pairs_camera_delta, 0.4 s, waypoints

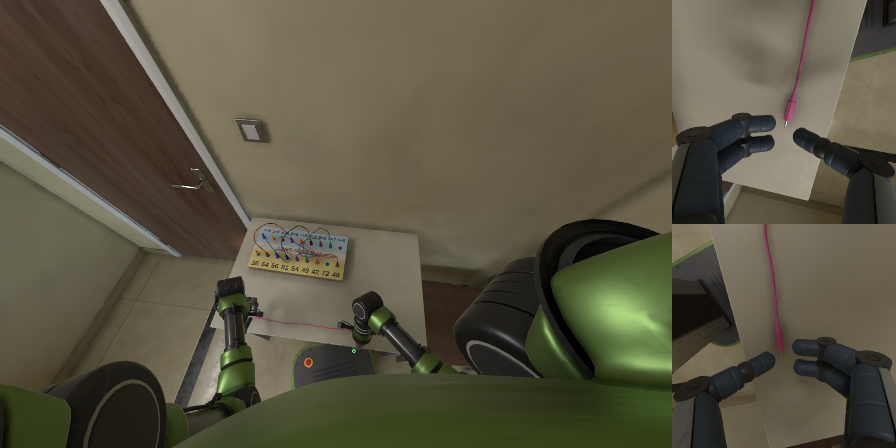R 88 413 869, -1 42 91, 14 -90 42, 17, tips 0 -17 129, 12 16 131, -12 16 131. L -337 365 900, 4 40 92, -11 91 -39, 17, tips 0 17 130, 12 -16 131, -12 -16 131. Base. Camera 1002, 0 -54 -84

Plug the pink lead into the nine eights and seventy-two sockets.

R: position x=-7 y=+21 z=+37 rotation rx=-7.3 ry=+0.2 rz=-0.4 thumb thumb_x=+0 thumb_y=+0 thumb_z=-1 index index_x=+0 index_y=+0 index_z=+0 middle middle_x=+0 middle_y=-1 middle_z=+0 | L: position x=+13 y=+24 z=+34 rotation rx=-9.0 ry=+1.5 rz=+7.6 grip=+1 thumb thumb_x=+0 thumb_y=+0 thumb_z=+0 index index_x=+0 index_y=-1 index_z=+0 middle middle_x=+0 middle_y=+1 middle_z=+0 | base forward=+0 left=+0 turn_left=+0.0
